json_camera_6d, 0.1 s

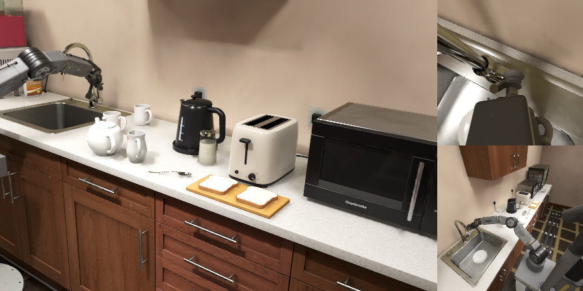R -603 -289 2058, -6 30 95, 100 3 5, 40. Base. Camera 1363, 5 -95 -32
{"arm": {"position": [-0.603, -0.289, 2.058], "rotation": [0.010, -0.953, 0.302, 0.998, 0.028, 0.054], "gripper": 0.040}, "base": [0.000, 0.000, 0.000]}

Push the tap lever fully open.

{"arm": {"position": [-0.626, -0.277, 2.047], "rotation": [0.009, -0.950, 0.312, 0.997, 0.032, 0.070], "gripper": 0.040}, "base": [0.000, 0.000, 0.000]}
